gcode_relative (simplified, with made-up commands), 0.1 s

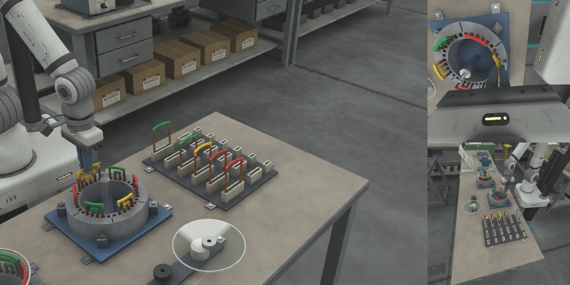R 330 105 974, -1 0 -100, -100 -9 1, 4. Camera 1246 -345 1675, -60 59 -54, 68 73 3

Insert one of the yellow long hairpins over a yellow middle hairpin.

G91 G1 X0.0 Y0.0 Z0.0 A0.0 B0.0 C0.0 S0.0
